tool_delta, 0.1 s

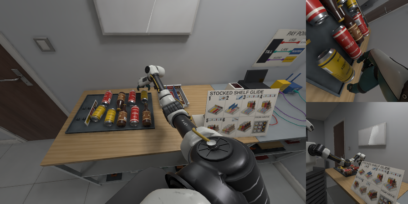R -68 521 678, -3 93 37, -100 0 -8, 46, tips 15 5 125, 15 88 125, 6 43 74, -9 40 66, -21 39 59. Base. Head -40 43. Camera 602, 1 70 71, 100 -2 0

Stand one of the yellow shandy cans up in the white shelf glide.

R509500525500500500501t500500500i500500500m500500500r500500500l500500500 B500500500 E501500
